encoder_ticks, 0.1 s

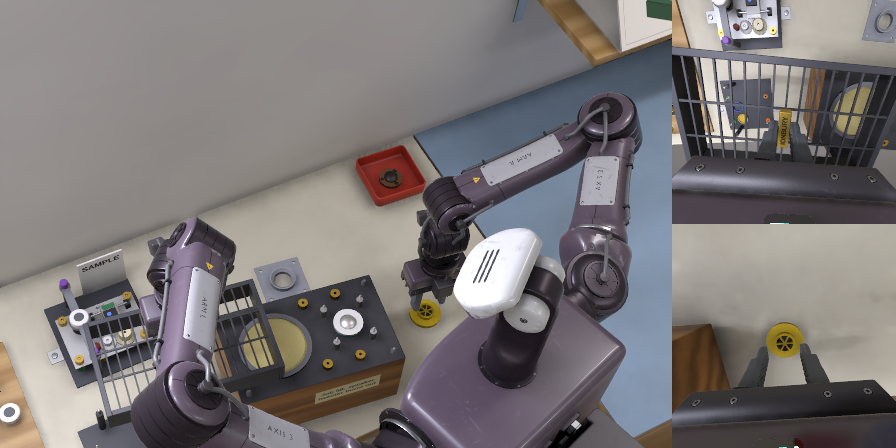R joints 106 60 -126 130 -67 -8 -1, 340 -233 53, 0 0 -100, -40 -92 0, 41. L joints 138 35 -135 105 -69 33 -54, 485 215 245, 0 0 -100, -41 -91 0, 14. Torso joints 818. Base. Camera -234 713 1802, 38 -44 -82, -69 -72 7
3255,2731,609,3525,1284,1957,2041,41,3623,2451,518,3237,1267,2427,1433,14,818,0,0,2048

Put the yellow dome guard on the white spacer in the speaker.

3245,2729,605,3521,1293,1947,2036,41,3624,2451,518,3237,1265,2429,1433,0,818,0,0,2048
